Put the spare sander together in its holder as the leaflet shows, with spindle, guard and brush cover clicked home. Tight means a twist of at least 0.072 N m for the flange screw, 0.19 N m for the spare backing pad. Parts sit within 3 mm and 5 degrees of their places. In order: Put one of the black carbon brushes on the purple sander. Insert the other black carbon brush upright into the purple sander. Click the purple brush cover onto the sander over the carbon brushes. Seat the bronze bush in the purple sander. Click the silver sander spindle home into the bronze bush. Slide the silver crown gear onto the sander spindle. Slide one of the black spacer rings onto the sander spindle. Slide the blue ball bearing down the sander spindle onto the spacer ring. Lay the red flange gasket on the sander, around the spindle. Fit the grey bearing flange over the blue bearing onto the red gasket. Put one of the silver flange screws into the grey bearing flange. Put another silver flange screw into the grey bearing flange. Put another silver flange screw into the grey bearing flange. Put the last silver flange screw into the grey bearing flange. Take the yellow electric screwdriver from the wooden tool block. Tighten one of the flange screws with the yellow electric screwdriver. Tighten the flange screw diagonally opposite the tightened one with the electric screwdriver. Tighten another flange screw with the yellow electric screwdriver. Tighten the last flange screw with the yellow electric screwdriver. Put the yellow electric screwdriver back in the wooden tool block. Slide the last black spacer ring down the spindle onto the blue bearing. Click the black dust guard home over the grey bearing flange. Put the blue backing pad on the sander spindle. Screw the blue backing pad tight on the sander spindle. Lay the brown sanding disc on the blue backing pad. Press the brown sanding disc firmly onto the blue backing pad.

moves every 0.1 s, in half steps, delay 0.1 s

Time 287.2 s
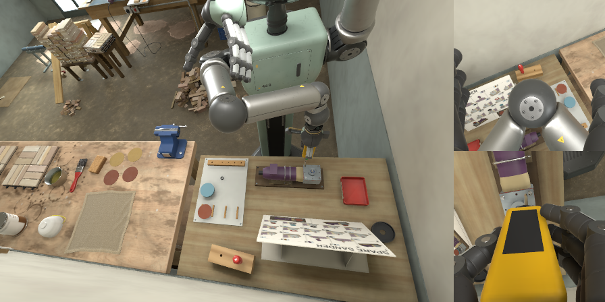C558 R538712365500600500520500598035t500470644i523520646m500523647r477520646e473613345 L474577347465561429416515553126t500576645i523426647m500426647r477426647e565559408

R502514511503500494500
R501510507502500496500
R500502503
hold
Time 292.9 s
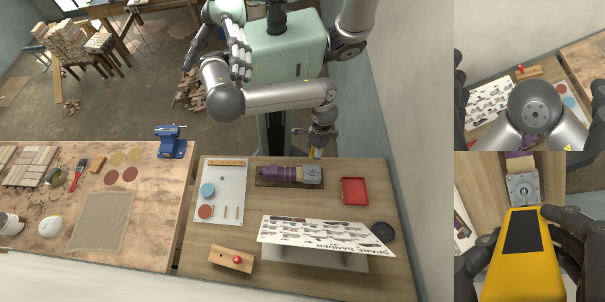C558 R545702358503600502518498598035t500469644i523520646m500522646r477520646e474606348 L474577347465561429416515553126t500576645i523426647m500426647r477426647e565559408

R524544467499504499500e527530494
R510558485499504499500
R503548497
R500528503
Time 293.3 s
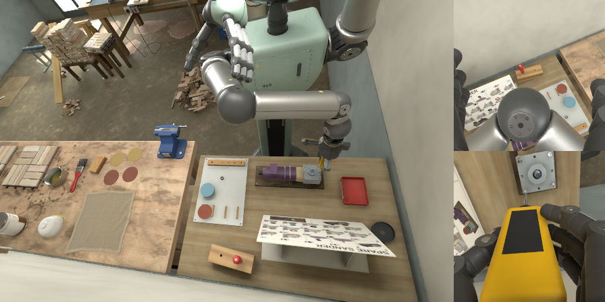C558 R551710350503600502522498598035t500469644i523520646m500522646r477520646e480611347 L474577347465561429416514553126t500576645i523426647m500426647r477426647e566558408

R497510503
hold
hold
hold
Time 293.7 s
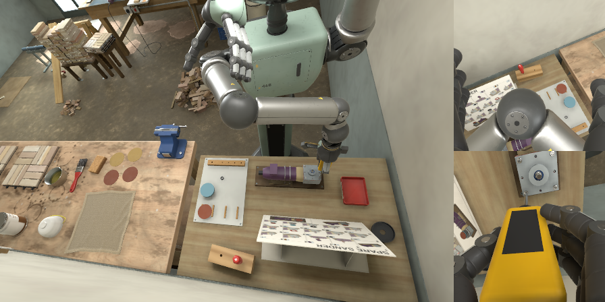C558 R551714350503600501522498598035t500469644i523520646m500522646r477520646e480614346 L474577347465561429416515553126t500576645i523426647m500426647r477426647e566558408

hold
hold
R500500503
R503508503500500503500
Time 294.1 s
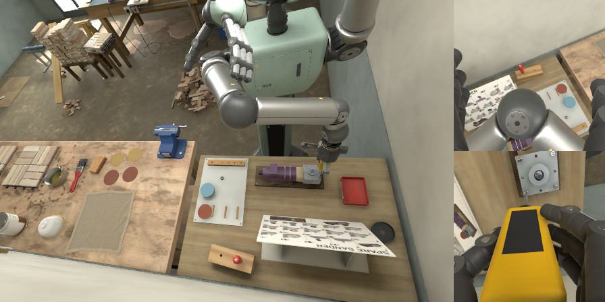C558 R551714350504600501522498598035t500469644i523520646m500522646r477520646e480614346 L474577347465561429416514553126t500576645i523426647m500426647r477426647e566558408

R503514503
R503512503
R500512503500502500500
R498512504
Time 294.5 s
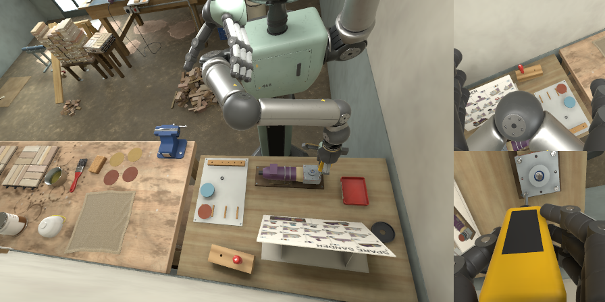C558 R552717350502600502522498598035t500469644i523520646m500522646r477519646e482615347 L474577347465561429416515553126t500576645i523426647m500426647r477426647e566558408

R497512503
hold
hold
hold
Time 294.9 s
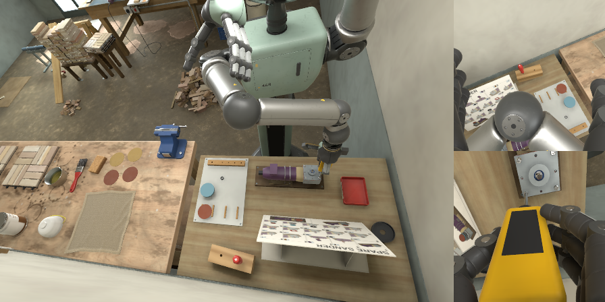C558 R552717350503600501523498597035t500469644i523520646m500522646r477519646e482615346 L474577348465561429416515553126t500576645i523426647m500426647r477426647e566558408

hold
hold
R498510504501502501500
hold
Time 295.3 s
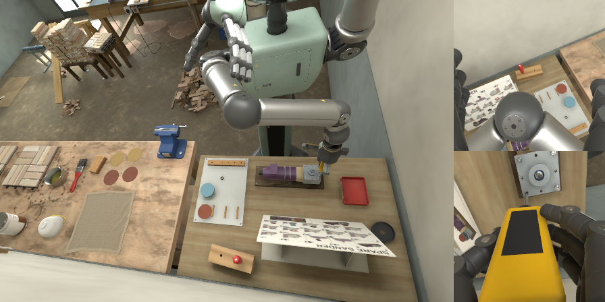C558 R552717350502600501523498597035t500469644i523520646m500522646r477519646e482615346 L474577347465561429416515553126t500576645i523426647m500426647r477426647e566558408

hold
R497510503500500500500
hold
hold
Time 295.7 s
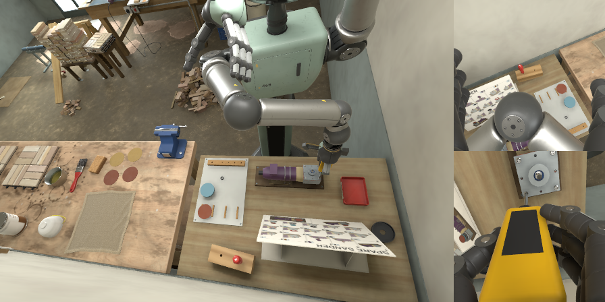C558 R552717350502600502524498597035t500469644i523520646m500522646r477519646e482616346 L474577347465561429416515553126t500576645i523426647m500426647r477426647e566558408

hold
R499510501500502500500
hold
R498510504
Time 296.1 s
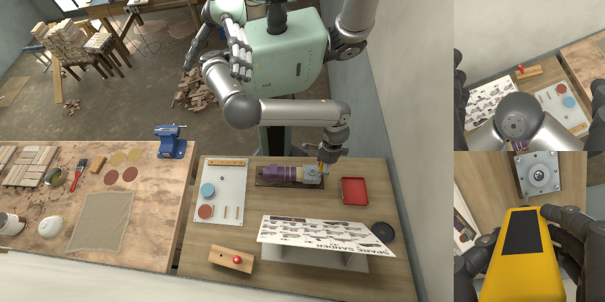C558 R552717350502600501524498597035t500469644i523520646m500522646r477519646e482616346 L474577347465561429416515553126t500576645i523426647m500426647r477426647e566558408

hold
hold
hold
R497510503501502501500
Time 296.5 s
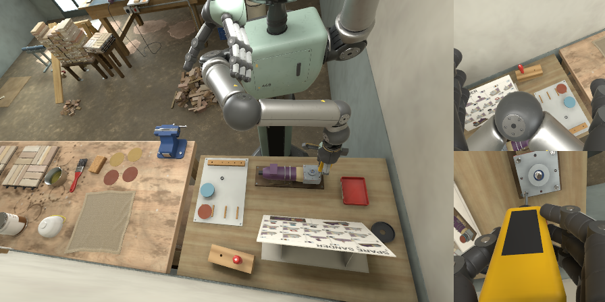C558 R552717350503600501525498597035t500469644i523520646m500522646r477519646e482616346 L474577347465561429416515553126t500576645i523426647m500426647r477426647e566558408

hold
hold
R498512504
hold
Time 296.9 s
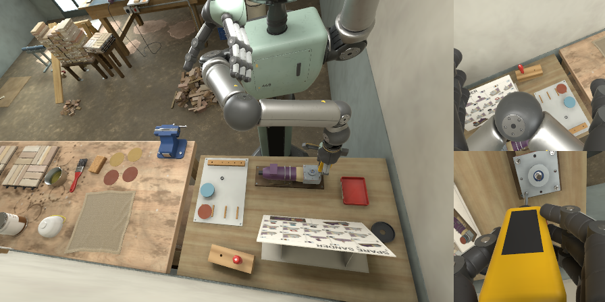C558 R552717350502600502525498597035t500469644i523520646m500522646r477519646e482616346 L474577347465561429416515553126t500576645i523426647m500426647r477426647e566558408

R497510503
R499510501500502500500
hold
hold
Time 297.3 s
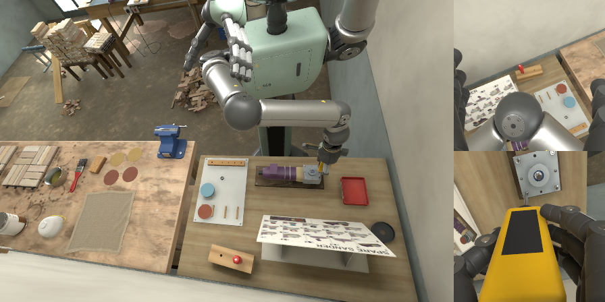C558 R552718350502600501526498597035t500469644i523520646m500522646r477519646e482616346 L474577347465561429416515553126t500576645i523426647m500426647r477426647e566558408

hold
R497510503
hold
hold
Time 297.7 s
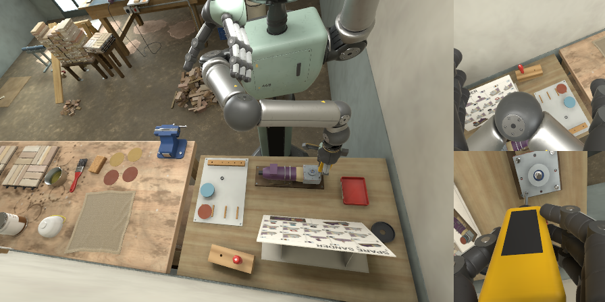C558 R552718350502600501526498597035t500469644i523519646m500522646r477519646e482616346 L474577347465561429416515553126t500576645i523426647m500426647r477426647e566558408

hold
R498510504501504501500
Ri500485495r500479491
R498510504500504500500
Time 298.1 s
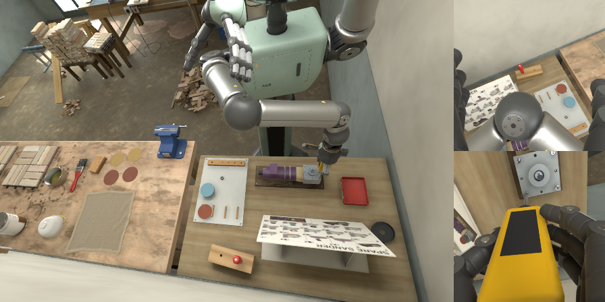C558 R552718350502600502526498597035t500469644i523519646m500522646r477519646e482616346 L474577347465561429416515553126t500576645i523426647m500426647r477426647e566558408

hold
hold
hold
hold
R498506504501496501500
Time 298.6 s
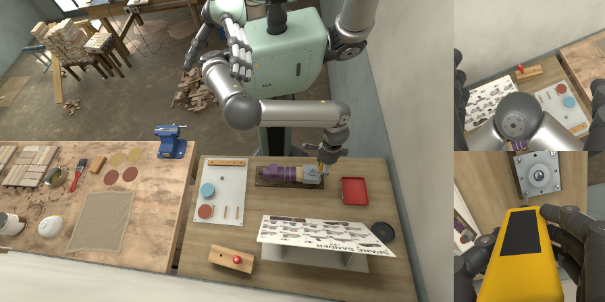C558 R552718350502600501525498597035t500469644i523519646m500522646r477519646e482616346 L474577347465561429416515553126t500576645i523426647m500426647r477426647e566558408

R497498503501486501500
R497492503500490500500
R500482503
R501466510
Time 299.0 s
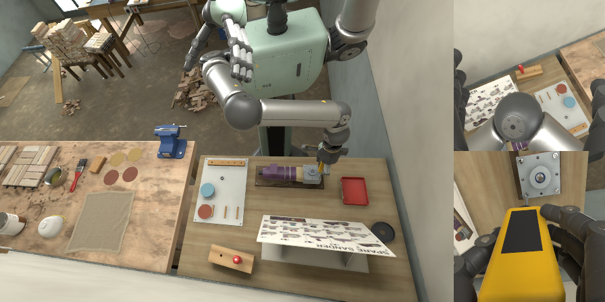C558 R552718350502600502518498598035t500469644i523520646m500522646r477519646e482616347 L474577347465561429416514553126t500576645i523426647m500426647r477426647e566558408

R501456521
R504460545500502500500
R509472563500504500500
R508496564500504500500
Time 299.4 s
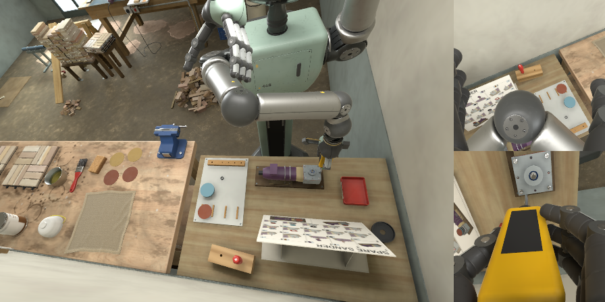C558 R552711353502600502519498598035t500469644i523520646m500522646r477519646e482612348 L474577347465561429416515553126t500576645i523426647m500426647r477426647e566558408

R505516550500504500500
R503526530
R502524511500502500500
R498514504
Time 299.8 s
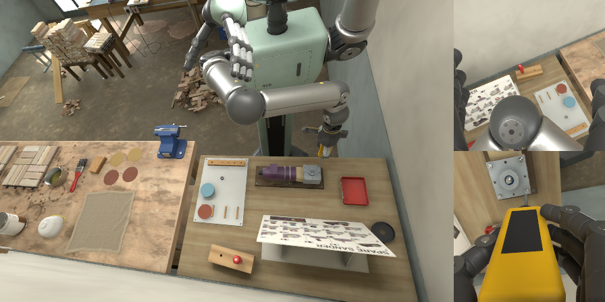C558 R554713365502600502522498598035t500469644i523520646m500522646r477519646e485614348 L474577347465561429416515553126t500576645i523426647m500426647r477426647e566558408

hold
hold
R500496503
R500498503
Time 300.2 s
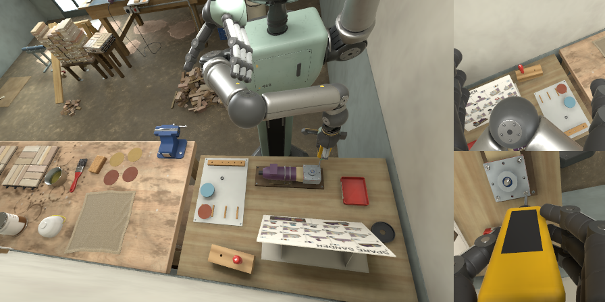C558 R553715365502600502522498597035t500469644i523520646m500522646r477519646e485615348 L474577347465561429416514553126t500576645i523426647m500426647r477426647e566558408

R500504503
R499510501499500501500
R499510501
R497510503
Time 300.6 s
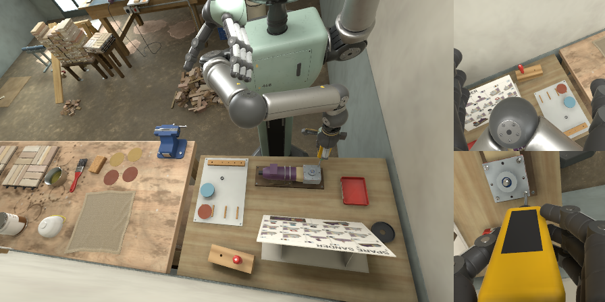C558 R554716365502600501522498597035t500469644i523520646m500522646r477519646e486616348 L474577347465561429416515553126t500576645i523426647m500426647r477426647e566558408

R498512504
hold
hold
R499510501501502501500
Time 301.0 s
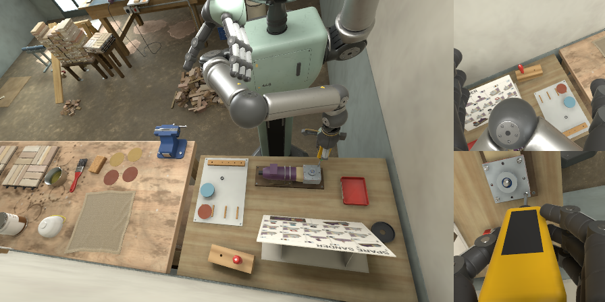C558 R554717365502600501523499597035t500469644i523520646m500522646r477519645e487616348 L474577348465561429417515553126t500576645i523426647m500426647r477426647e566558408

hold
hold
hold
hold
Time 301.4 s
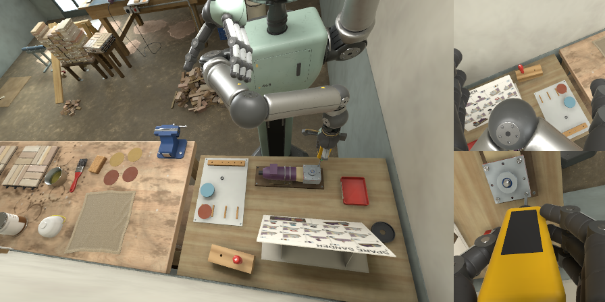C558 R554717365501600501523499597035t500469644i523520646m500522646r477519645e487616348 L474577347465561429416514553126t500576645i523426647m500426647r477426647e566558408

hold
R497510503500502500500
hold
hold
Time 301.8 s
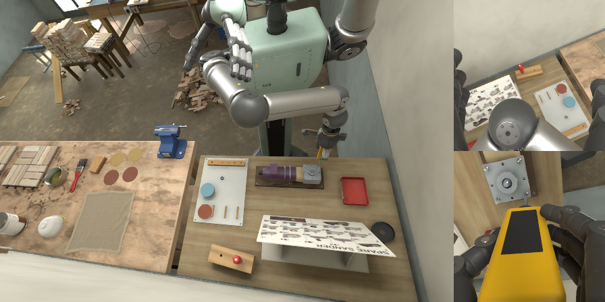C558 R554717365502600501524499597035t500469644i523520646m500522646r477519645e487617348 L474577347465561429416515553126t500576645i523426647m500426647r477426647e566558408

hold
hold
hold
R500510503
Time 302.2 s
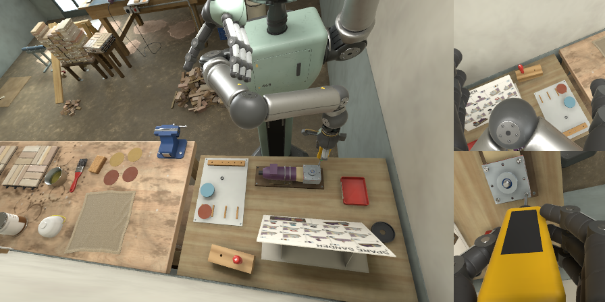C558 R554717365502600501524499597035t500469644i523520646m500522646r477519645e486617348 L474577347465561429416515553126t500576645i523426647m500426647r477426647e566558408

hold
R498510504500502500500
hold
hold
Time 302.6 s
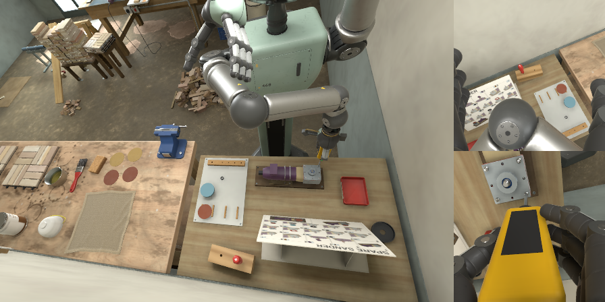C558 R554717365502600501525499597035t500469644i523520646m500522646r477519645e487617348 L474577347465561429416515553126t500576645i523426647m500426647r477426647e566558408

hold
R497510503
hold
R497510503501502501500
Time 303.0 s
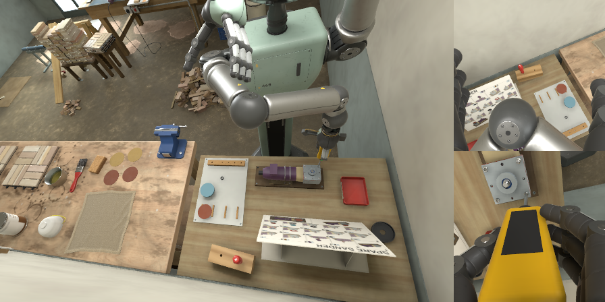C558 R554717365502600501525499597035t500469644i523520646m500522646r477519645e487617348 L474577347465561429416515553126t500576645i523426647m500426647r477426647e566558408

hold
hold
R500510503500500500500
hold
